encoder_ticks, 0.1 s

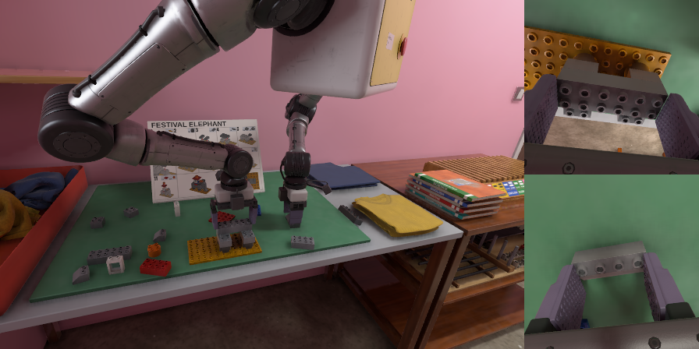R joints 43 24 -126 118 23 -75 -106, 126 -90 44, 0 0 -100, -70 71 0, 56. L joints 53 29 -121 121 34 -73 74, 209 102 88, 0 0 -100, -62 -79 0, 94. Torso joints 520. Base. Camera -194 586 486, 51 -77 -38, -83 -56 4
2533,2325,618,3391,2307,1190,847,56,2655,2375,666,3429,2434,1219,2885,94,520,0,0,2048

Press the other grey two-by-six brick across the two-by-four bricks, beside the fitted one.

2533,2326,617,3390,2306,1192,847,47,2654,2375,665,3428,2433,1220,2885,94,520,0,0,2048
